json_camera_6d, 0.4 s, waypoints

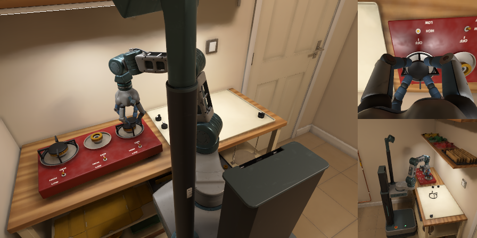R -220 0 979, 3 82 57, -95 -15 27, 47, tips 0 -31 156, 35 0 157, 0 35 157, -31 0 156. Base. Camera 711, -3 -82 -57
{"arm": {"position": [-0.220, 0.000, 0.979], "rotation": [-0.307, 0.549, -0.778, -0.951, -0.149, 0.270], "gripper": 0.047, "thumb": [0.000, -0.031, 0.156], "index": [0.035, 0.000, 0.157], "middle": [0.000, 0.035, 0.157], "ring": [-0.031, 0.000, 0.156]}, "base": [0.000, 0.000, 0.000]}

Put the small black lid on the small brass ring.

{"arm": {"position": [-0.353, 0.029, 0.954], "rotation": [-0.306, 0.549, -0.778, -0.952, -0.152, 0.266], "gripper": 0.032, "thumb": [0.000, -0.015, 0.150], "index": [0.009, 0.000, 0.145], "middle": [0.000, 0.009, 0.145], "ring": [-0.009, 0.000, 0.146]}, "base": [0.000, 0.000, 0.000]}
